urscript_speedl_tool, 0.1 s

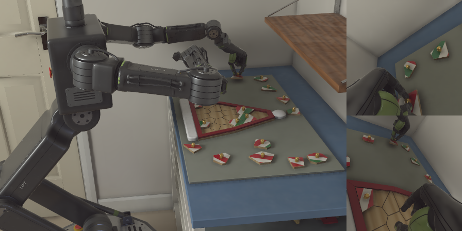R 113 685 1505, 0 100 0, 75 0 66, 11, tips 15 29 124, 15 65 125, 6 44 71, -10 41 64, -22 40 57. L 248 709 1835, 0 100 -1, -97 0 -25, 0, tips 15 -36 124, 16 -58 125, 7 -44 70, -10 -40 62, -21 -39 56. Base. Camera 757, -2 44 90, 100 4 0

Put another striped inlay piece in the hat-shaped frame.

speedl(in_tool([-0.275, -0.044, 0.000, 0.00, 0.00, -0.04]), a=5) # right
rq_move(226) # right
set_thumb([0.000, 0.000, 0.000]) # right
set_index([0.000, 0.000, 0.000]) # right
set_middle([0.000, 0.000, 0.000]) # right
set_ring([0.000, 0.000, 0.000]) # right
set_little([0.000, 0.000, 0.000]) # right
speedl(in_tool([0.056, 0.031, -0.064, -0.01, -0.04, 0.35]), a=5) # left
rq_move(254) # left
set_thumb([0.000, 0.000, 0.000]) # left
set_index([0.000, 0.000, 0.000]) # left
set_middle([0.000, -0.001, -0.017]) # left
set_ring([0.001, 0.001, -0.014]) # left
set_little([0.000, 0.000, 0.000]) # left
set_base([0.000, 0.000, 0.00])
